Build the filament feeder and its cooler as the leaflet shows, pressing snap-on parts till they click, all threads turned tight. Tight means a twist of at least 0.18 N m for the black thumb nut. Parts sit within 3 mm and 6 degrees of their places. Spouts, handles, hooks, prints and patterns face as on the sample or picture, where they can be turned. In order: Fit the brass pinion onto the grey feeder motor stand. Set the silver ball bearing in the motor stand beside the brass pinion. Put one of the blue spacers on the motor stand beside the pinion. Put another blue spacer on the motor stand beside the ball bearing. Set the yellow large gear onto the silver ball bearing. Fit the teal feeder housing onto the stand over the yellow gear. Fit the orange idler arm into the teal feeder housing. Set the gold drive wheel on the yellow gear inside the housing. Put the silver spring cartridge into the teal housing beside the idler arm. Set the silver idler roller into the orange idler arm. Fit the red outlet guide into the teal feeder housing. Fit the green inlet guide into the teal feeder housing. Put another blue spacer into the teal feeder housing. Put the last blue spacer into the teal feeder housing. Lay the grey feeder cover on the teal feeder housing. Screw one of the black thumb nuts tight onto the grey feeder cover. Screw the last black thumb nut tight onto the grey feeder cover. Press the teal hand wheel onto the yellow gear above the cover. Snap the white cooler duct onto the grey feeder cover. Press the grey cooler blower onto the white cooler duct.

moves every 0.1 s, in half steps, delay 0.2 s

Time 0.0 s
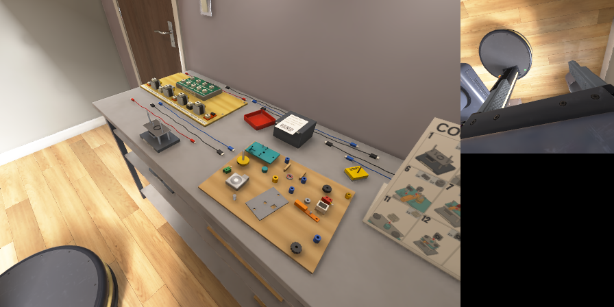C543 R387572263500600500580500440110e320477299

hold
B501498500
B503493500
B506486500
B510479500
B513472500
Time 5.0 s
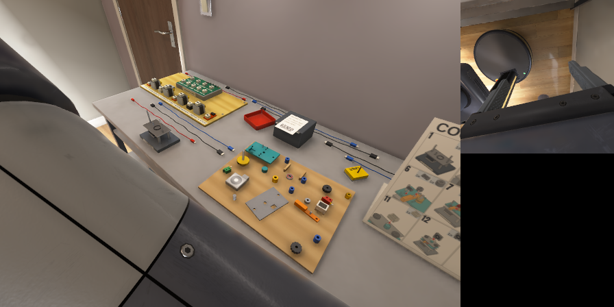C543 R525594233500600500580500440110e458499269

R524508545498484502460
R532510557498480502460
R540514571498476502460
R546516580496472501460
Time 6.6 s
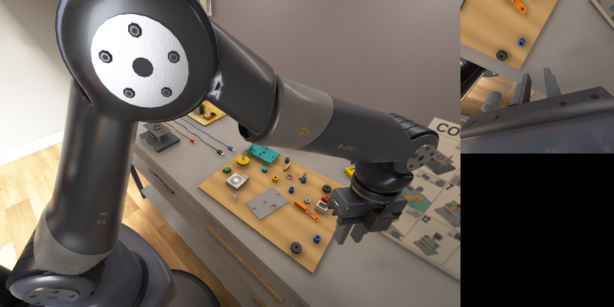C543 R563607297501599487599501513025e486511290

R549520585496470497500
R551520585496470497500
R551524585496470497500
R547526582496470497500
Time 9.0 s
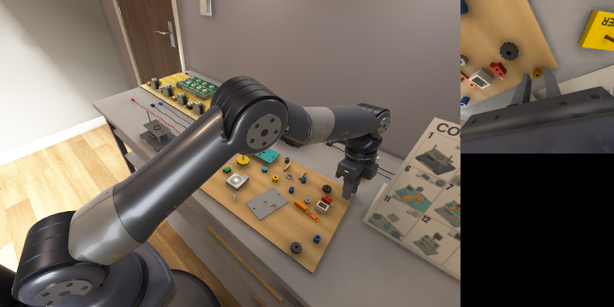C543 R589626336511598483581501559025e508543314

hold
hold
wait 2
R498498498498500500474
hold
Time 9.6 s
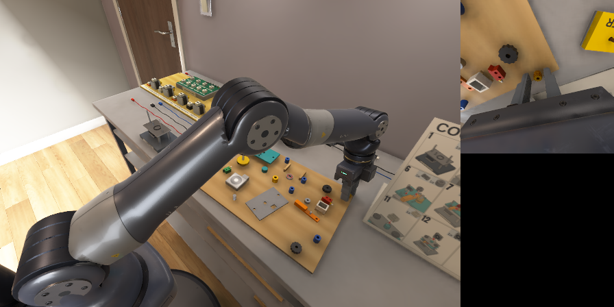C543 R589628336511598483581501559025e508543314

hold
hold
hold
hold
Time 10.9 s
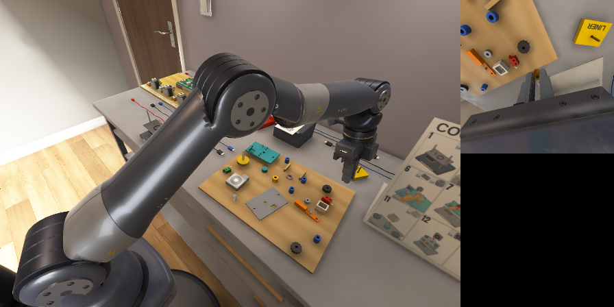C543 R581610340511598483581501559001e502534314

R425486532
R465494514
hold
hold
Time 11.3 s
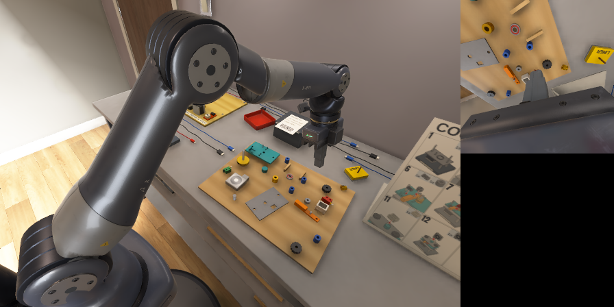C543 R564606348512598483580501560000e490522316

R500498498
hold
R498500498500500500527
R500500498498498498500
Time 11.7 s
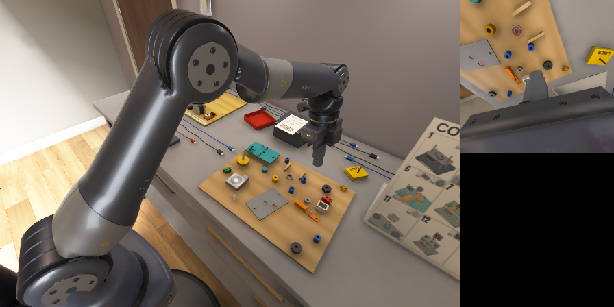C543 R564606348511598483580501560000e489522316

R505502497496494497500
R511506496495486495500
R518512493491478492500
R522514492488474488500
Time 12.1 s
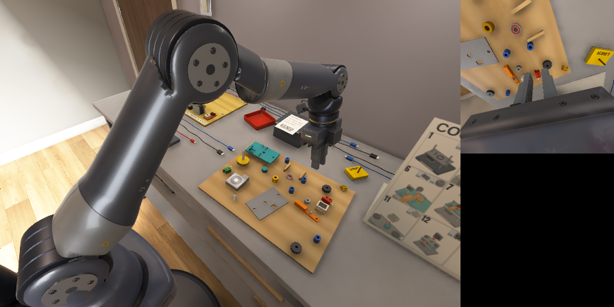C543 R565607348513597481578501563023e489522316

R526514493488470486500
R526514493488470486500
R526516491488470486500
R528516493491468484500
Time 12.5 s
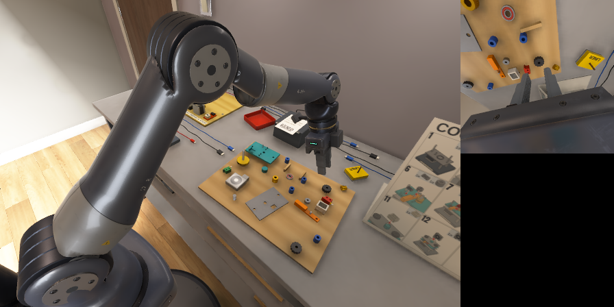C543 R570610346526594477563501578027e489523317

R528514493491470482500
R528514493491470482500
R527514495493470482500
R527514495495470483500
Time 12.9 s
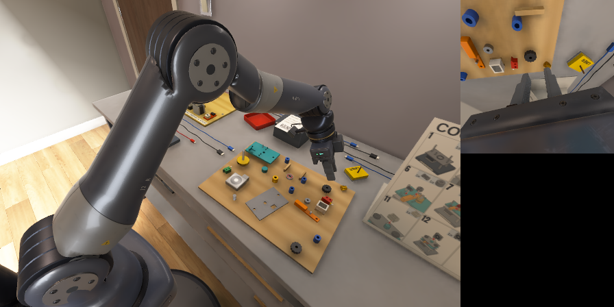C543 R577614345543588478543501590027e489522317

R527514495496470481500
R527514495496470481500
R525514497497470481500
R523512496499472484500
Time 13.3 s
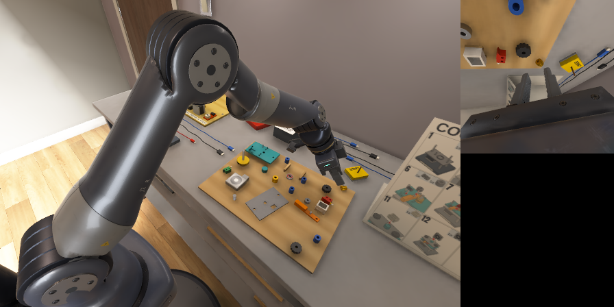C543 R583618344558580486521501598027e489522316

R521510498499474485500
R515506499500482488500
R506504499501490492500
R502500498501494496500
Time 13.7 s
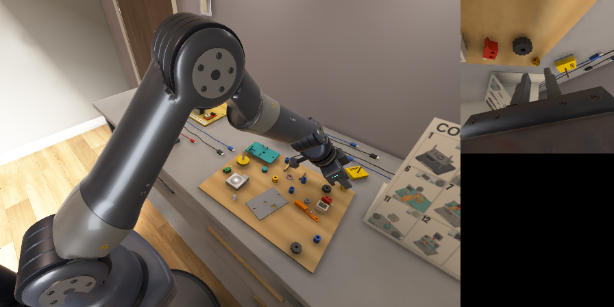C543 R588621344569573498501501600027e491523314

R500500498
hold
hold
R498510502
R498524502
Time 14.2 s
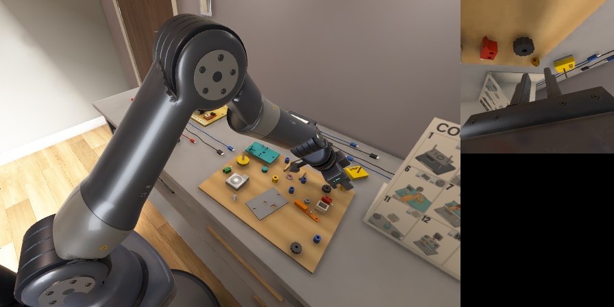C543 R589621344570571501497501600027e492523313

R498528502500500502500
R498522500
R498512500
hold
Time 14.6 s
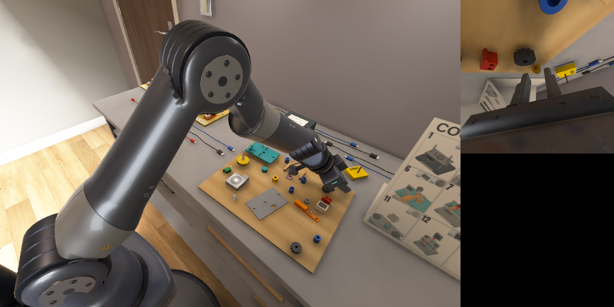C543 R589626344570571501497501600027e494525314

hold
R498498498500500500473
hold
hold
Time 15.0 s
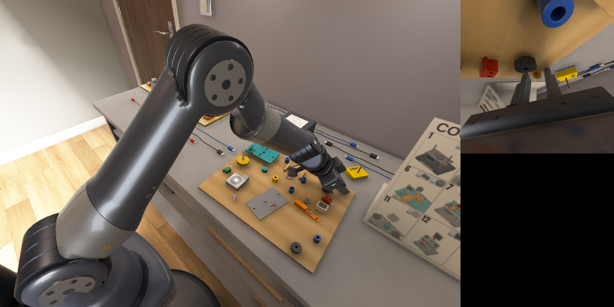C543 R588628344570572501497501600027e494526315

hold
hold
hold
R500496500
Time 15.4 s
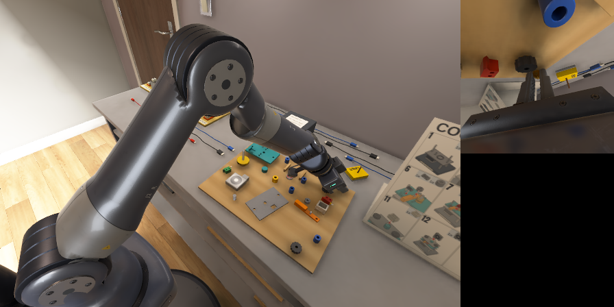C543 R588627344570572501497501600011e494526314

R500486500
R496470499
R486450497499504504500
R474438495500508510500
R456452496500512520500
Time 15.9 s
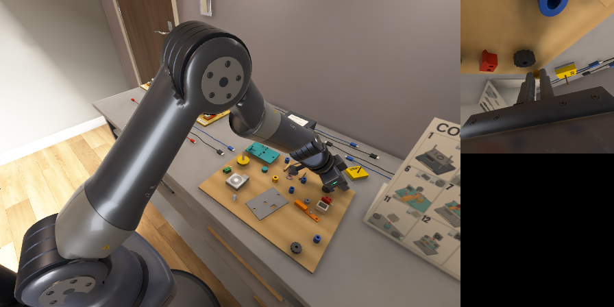C543 R588624344570572501497501600011e493524314

R436478496501518529500
R427494496502520531500
R427498496504520533500
R427502496504520533500
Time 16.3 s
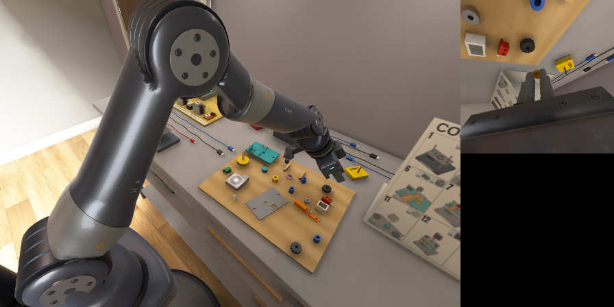C543 R579615344559580495507501600011e486517312

R427502496506520532500
R427504496506522532500
R427504496508522532500
R427504498510520532500
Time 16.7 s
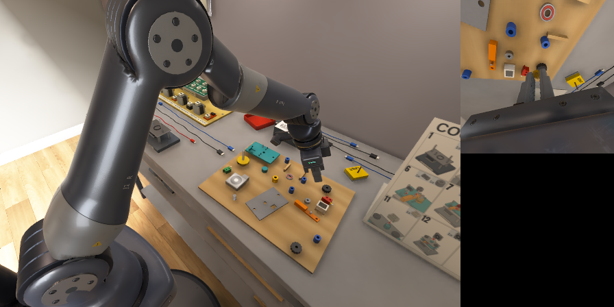C543 R563615343537592491522501598011e481514311

R427504498510520530500
R429504499510522530500
R427504498512522531500
R429504501515520529500
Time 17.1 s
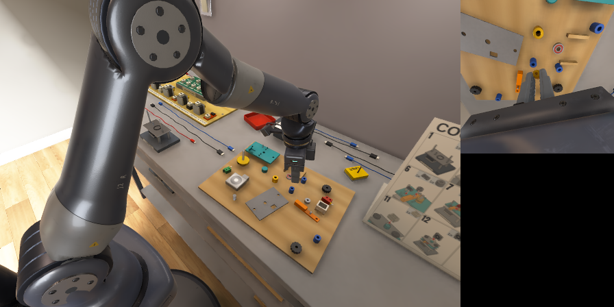C543 R547616344514599494537501593011e479512309

R429504501515520527500
R430502503517520528500
R430502503517522528500
R430502503519522526500
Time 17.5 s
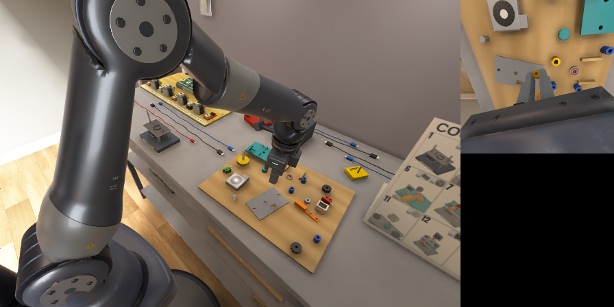C543 R532617344492600504551501586011e477510306

R430504503519520526500
R432504503520520524500
R432504505522520525500
R434506506524520523500
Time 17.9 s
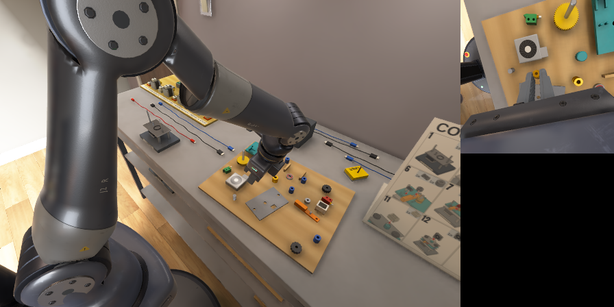C543 R516618345474594521564500577011e474507302

R434508506524520523500
R434508504525520521500
R438512505523520519500
R451520503519516516500
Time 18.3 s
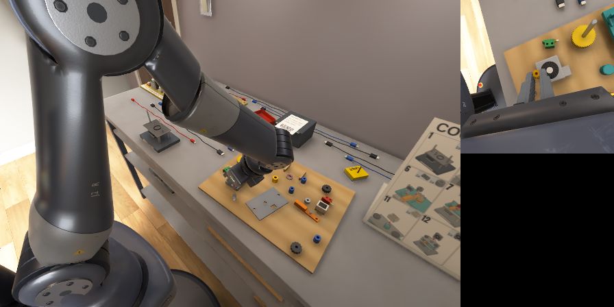C543 R501619347464583542576500565011e473506299

R463528503514512511500
R482526501507506505500
R494520499504502503514
R498510500
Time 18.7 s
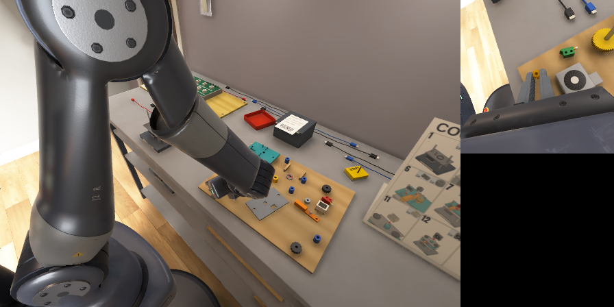C543 R490624348461571558583500555011e476507298

hold
hold
R500500498
hold
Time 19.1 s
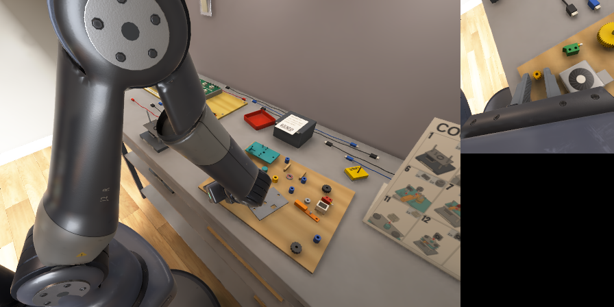C543 R489626348461570560584500554025e479509299

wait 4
R500500502
hold
hold
hold
R500490500496500497500
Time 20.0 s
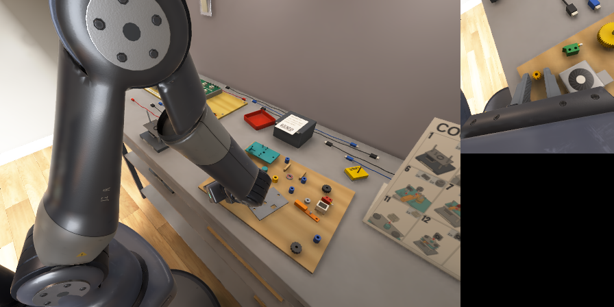C543 R490627348461570560584500555025e479509299

R500482500495498495500
R498480500487498491500
R498484500478500488500
R498486500475500483500
R500490500473500481500
